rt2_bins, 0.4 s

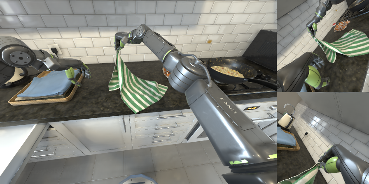R 753 68 1146, 40 39 -83, 59 59 55, 0, tips 14 42 124, 22 52 126, 4 46 124, -12 47 122, -28 49 110. L 517 223 1084, 15 -9 -98, -85 49 -17, 42, tips 15 -18 124, 21 -75 126, 4 -75 126, -13 -76 122, -28 -78 110. Base. Head -5 42. Camera 108 -5 1358, 74 -7 -67, -9 -100 0

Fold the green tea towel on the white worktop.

0 123 127 163 130 126 128 255 128 128 128 128 128 128 128 128 128 128 128 128 128 128 128 128 128 128 128 128 128 143 128 128 128 128 128 128 128 128 128 128 128 128 128 128 128 128 128 128 128 128
